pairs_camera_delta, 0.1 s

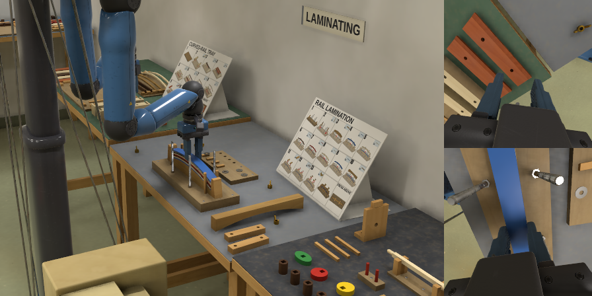R -98 26 2219, -1 93 36, 88 -17 44, 29. L -362 -224 2618, 3 90 44, -40 42 -82, 44. Base. Camera 935, 1 -93 -36

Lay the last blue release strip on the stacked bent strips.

R: position x=+0 y=+4 z=+2 rotation rx=+0.0 ry=+0.0 rz=-0.1 grip=-29 | L: position x=+0 y=+0 z=+0 | base forward=+0 left=+0 turn_left=+0.0
